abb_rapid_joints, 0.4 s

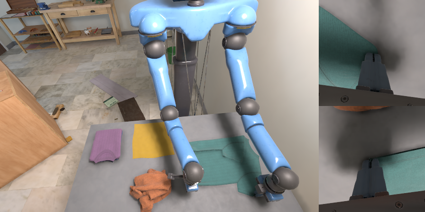R joints -11 41 59 1 -104 -81, 636 -107 814, -8 0 -100, -100 -3 8, 3. L joints 0 51 39 0 -90 -88, 706 216 815, 1 0 -100, 100 3 1, 1. Torso joints 604. Base. Camera 847 -215 1643, -68 0 -73, 7 100 -6
T_ROB_R: MoveAbsJ [-10.7,40.9,59.1,0.7,-104.4,-81.1], vmax, fine, tool0;
T_ROB_R: g_MoveTo 3.0;
T_ROB_L: MoveAbsJ [0.2,51.4,39.4,0.3,-90.3,-88.3], vmax, fine, tool0;
T_ROB_L: g_MoveTo 1.2;
Set_torso [603.8];
Set_base [0.0,0.0,0.0];

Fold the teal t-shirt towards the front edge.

T_ROB_R: MoveAbsJ [-11.4,33.5,74.4,-0.5,-105.0,-80.7], vmax, fine, tool0;
T_ROB_R: g_MoveTo 5.7;
T_ROB_L: MoveAbsJ [0.2,39.0,68.0,0.4,-98.7,-88.2], vmax, fine, tool0;
T_ROB_L: g_MoveTo 0.0;
Set_base [0.1,0.0,0.0];
